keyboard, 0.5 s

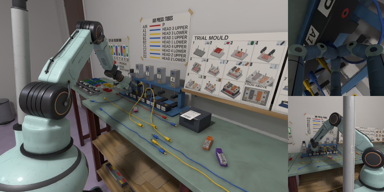R -89 367 1187, 55 69 48, 53 -73 44, 1, tips 0 -6 129, 8 4 133, -9 4 133. Base. Camera 438, -1 34 94, 100 2 0

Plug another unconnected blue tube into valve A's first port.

> a2 r11 s2 z21 thumb 0 -18 7 index 21 12 11 middle -21 13 10
